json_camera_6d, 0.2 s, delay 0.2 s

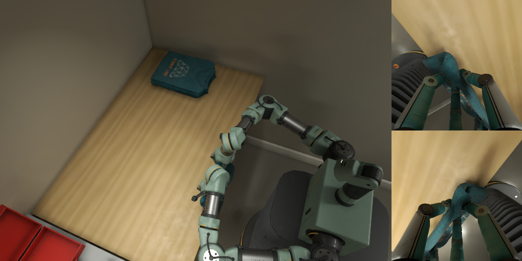R 117 159 1343, -13 48 87, 91 40 -9, 6, tips 0 -14 147, 7 5 148, -9 6 148. L 50 291 1260, -14 48 87, -91 -40 8, 4, tips 0 12 148, 4 -8 146, -6 -7 146. Base. Camera 1297, -3 -54 -84
{"right": {"position": [0.117, 0.159, 1.343], "rotation": [0.390, -0.777, 0.493, 0.911, 0.402, -0.087], "gripper": 0.006, "thumb": [0.000, -0.014, 0.147], "index": [0.007, 0.005, 0.148], "middle": [-0.009, 0.006, 0.148]}, "left": {"position": [0.050, 0.291, 1.260], "rotation": [-0.386, 0.780, -0.492, -0.912, -0.402, 0.079], "gripper": 0.004, "thumb": [0.000, 0.012, 0.148], "index": [0.004, -0.008, 0.146], "middle": [-0.006, -0.007, 0.146]}, "base": [0.000, 0.000, 0.000]}

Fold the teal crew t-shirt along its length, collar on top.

{"right": {"position": [0.117, 0.159, 1.344], "rotation": [0.390, -0.778, 0.493, 0.911, 0.402, -0.087], "gripper": 0.000, "thumb": [0.000, 0.001, 0.140], "index": [-0.012, -0.007, 0.135], "middle": [0.011, -0.006, 0.135]}, "left": {"position": [0.049, 0.291, 1.260], "rotation": [-0.386, 0.780, -0.492, -0.912, -0.402, 0.078], "gripper": 0.000, "thumb": [0.000, -0.005, 0.139], "index": [-0.010, 0.006, 0.135], "middle": [0.007, 0.004, 0.136]}, "base": [0.085, 0.000, 0.000]}
